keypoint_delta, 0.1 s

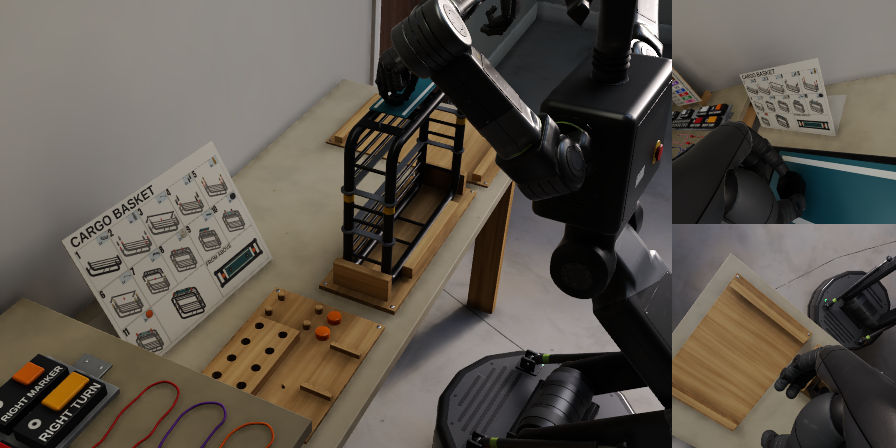R 349 788 1874, -70 61 37, 54 79 -29, 41, tips 15 19 124, 24 75 125, 6 75 125, -10 40 66, -21 39 60. L 122 774 1446, 0 100 0, 98 0 21, 11, tips 19 -29 124, 15 -66 125, 7 -44 66, -10 -40 59, -21 -40 54. Base. Camera 1180, 0 60 80, 100 0 0

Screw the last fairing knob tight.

R500500500498497502503504499t500499500i500500501m500501500r500500500l500500500 L501500500486499493507499508t500463483i507537481m500500499r500499499l500499499
